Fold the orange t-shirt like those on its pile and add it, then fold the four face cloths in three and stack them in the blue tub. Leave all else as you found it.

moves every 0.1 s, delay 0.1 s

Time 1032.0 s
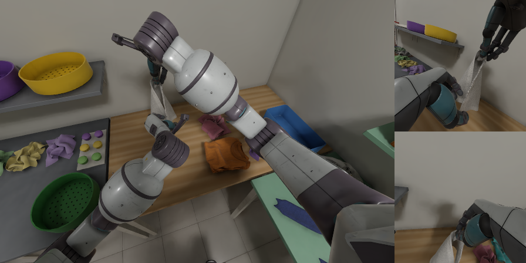C551 R460587388472595510517495598000t522556652i530575653m506570654e559606329 L467624364521566572593510463045t522475653i530410655m506410655e404646250 E493551

hold
hold
hold
hold
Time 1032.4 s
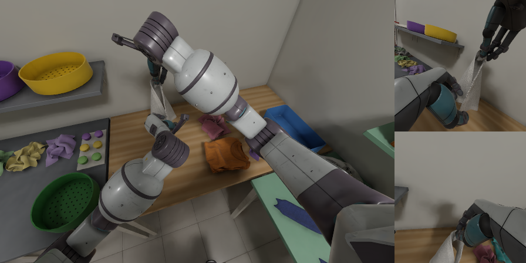C551 R460587388472595510517495598000t522556652i530575653m506570654e559606329 L467624364521566572593510463045t522475653i530410655m506410655e404646250 E493551

hold
hold
hold
hold
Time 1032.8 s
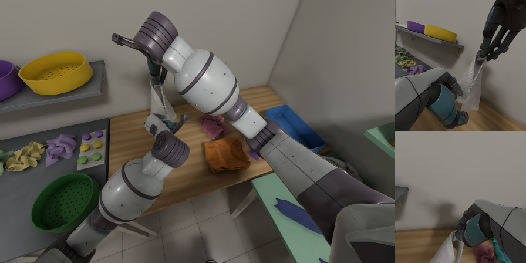C551 R460587388472595510517495598000t522556652i530575653m506570654e559606329 L467624364521566572593510463045t522475653i530410655m506410655e404646250 E493551

hold
hold
hold
hold
